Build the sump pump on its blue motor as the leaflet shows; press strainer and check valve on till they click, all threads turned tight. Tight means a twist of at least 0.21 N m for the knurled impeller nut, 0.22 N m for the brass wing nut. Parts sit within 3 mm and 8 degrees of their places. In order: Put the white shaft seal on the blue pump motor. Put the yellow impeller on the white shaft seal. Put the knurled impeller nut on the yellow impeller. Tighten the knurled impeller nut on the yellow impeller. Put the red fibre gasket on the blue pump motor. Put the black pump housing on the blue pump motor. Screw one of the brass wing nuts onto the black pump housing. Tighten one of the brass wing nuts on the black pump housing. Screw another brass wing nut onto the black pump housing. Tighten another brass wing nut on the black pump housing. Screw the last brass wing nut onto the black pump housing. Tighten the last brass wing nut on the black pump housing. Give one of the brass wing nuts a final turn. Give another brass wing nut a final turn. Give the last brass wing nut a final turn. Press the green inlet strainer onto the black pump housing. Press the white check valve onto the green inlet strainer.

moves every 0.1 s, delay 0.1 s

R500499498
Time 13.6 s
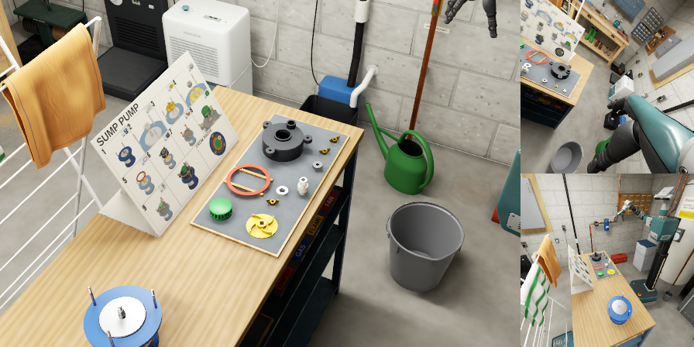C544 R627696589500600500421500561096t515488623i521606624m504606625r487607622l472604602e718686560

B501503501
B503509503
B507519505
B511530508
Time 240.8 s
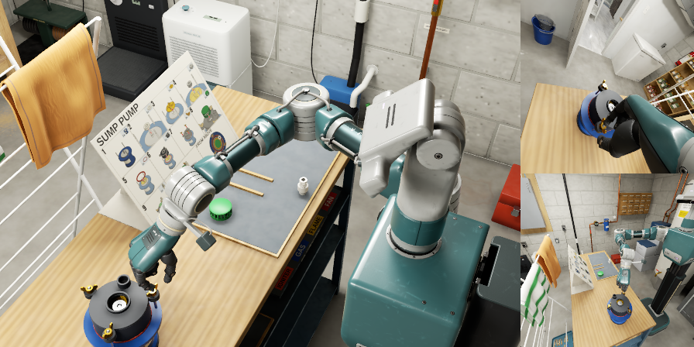C544 R447747437503600503417504444010t515529625i515564626m506543574r490540566l479539559e523697508

R496499498498453501500
R496500497498451501500e481520482
R496500496498450500500
R497501496498450500500
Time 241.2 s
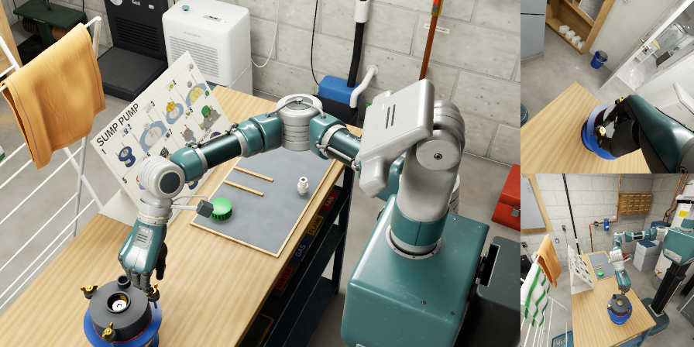C544 R445747437501600501468501405010t515528625i515564625m506543574r490540566l479539559e519701504

R497500497499457501500
R498501498499469501500
R499500499500483500500
R501501499500493500500
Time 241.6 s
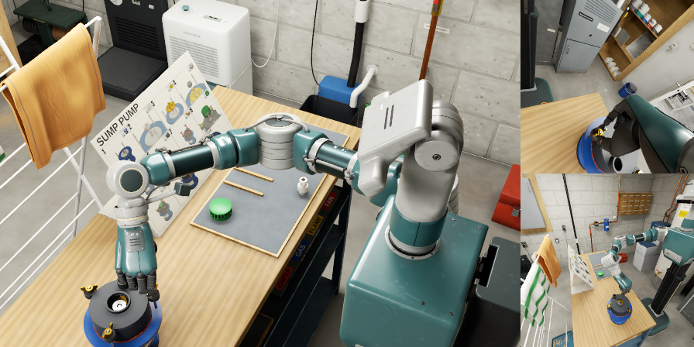C544 R443748436500600500521500402010t515528625i515565625m506543574r490540566l479539559e508705493

hold
hold
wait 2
R500501499
R500504499
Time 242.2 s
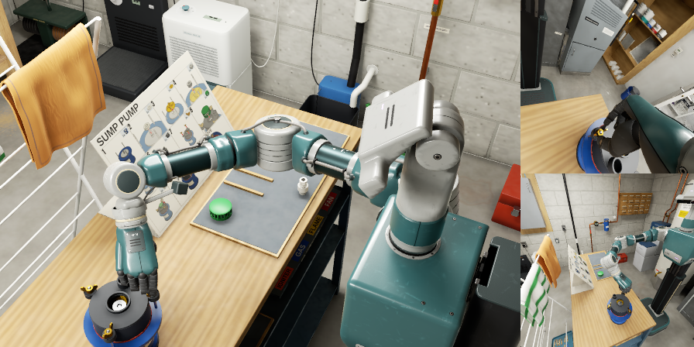C544 R444748436500600500522500402010t515528625i515565625m506543574r490540566l479539559e508705492

R500507499
R500509499
R501509499
R501507499t500505500i500497500
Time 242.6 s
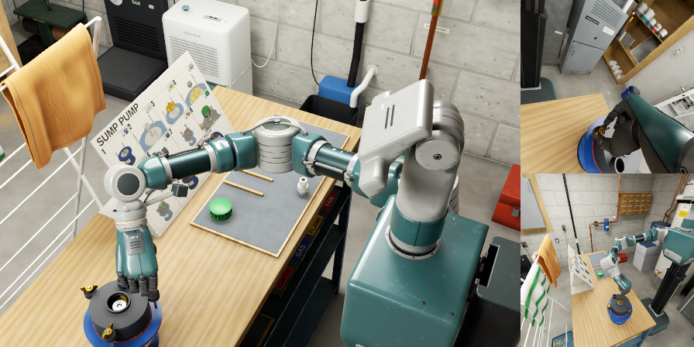C544 R443751436500600500522500402010t515528625i515565625m506543574r490540566l479539559e508707492

Rt500504499i500498499
Rt501508498i501493498m500500498r500500498l500500499
Rt500501500i500498500m500500501r500500501l500500501
Rt500504499i500497499m500500499r500500499l500500499
